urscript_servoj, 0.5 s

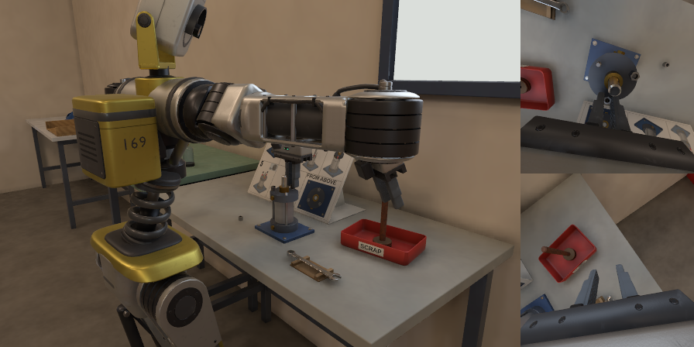R joints 56 93 -58 135 -114 79 72, 361 -378 199, 37 -18 -91, -45 -89 0, 32. L joints 87 10 -95 86 -92 84 -105, 433 -21 145, 0 0 -100, 3 100 0, 12. Torso joints 463. Base. Camera -364 -765 473, 64 72 -26, 74 -67 -2
servoj([0.9741, 1.6167, -1.0176, 2.3512, -1.9813, 1.3751, 1.2564]) # right
rq_move(180) # right
servoj([1.5240, 0.1717, -1.6528, 1.5036, -1.6110, 1.4746, -1.8329]) # left
rq_move(227) # left
set_torso([0.463])
set_base([0.000, 0.000, 0.0000])

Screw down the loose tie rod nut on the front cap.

servoj([1.5272, 0.1711, -1.6545, 1.5009, -1.6054, 1.4742, -2.2813]) # left
rq_move(192) # left
set_base([0.000, 0.000, -0.0001])
